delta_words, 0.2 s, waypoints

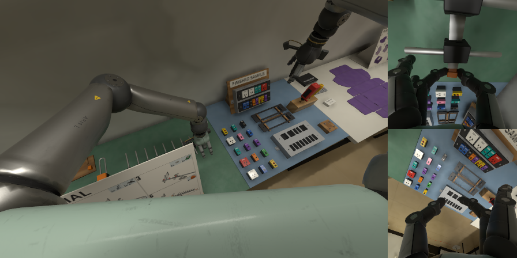R 437 433 537, 0 100 0, 45 0 89, 27, tips 0 -23 145, 23 93 137, 0 21 146, -23 102 129. L 41 740 358, 9 99 11, -41 -7 91, 14, tips 0 17 144, 23 -78 145, 0 -15 146, -23 -78 145. Base. Camera 848, 0 85 52, 100 0 0

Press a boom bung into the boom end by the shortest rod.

R right 0 open 1t500500500i500505496m500500500r500500500 L left 3 near 1 close 14t500484493i500501500m500525488r500501500 B500500500
